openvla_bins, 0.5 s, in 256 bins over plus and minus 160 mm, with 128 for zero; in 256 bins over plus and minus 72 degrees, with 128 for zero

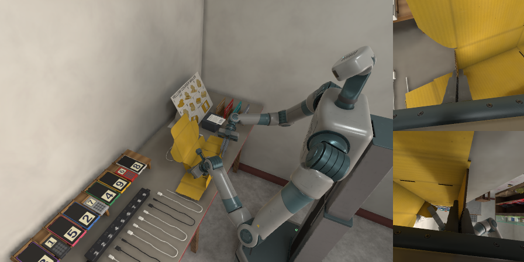R 153 148 1465, -35 88 -33, 92 25 -32, 3. L -38 226 1356, -46 26 85, 66 -54 53, 2. Base. Camera 1096, 2 -77 -64

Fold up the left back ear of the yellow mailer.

109 125 137 125 140 122 0 117 127 153 137 99 134 0 128 128 128
